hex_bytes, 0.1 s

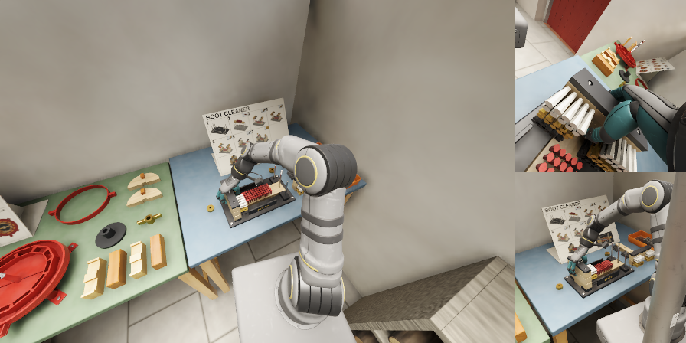R -107 580 387, 1 100 -2, -91 0 -42, 38, tips 12 14 105, 20 65 106, 5 65 105. Base. Camera 658, 0 74 68, 100 0 0

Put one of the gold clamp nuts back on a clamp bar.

80080080080080080073080C808800800800800800800800800800800
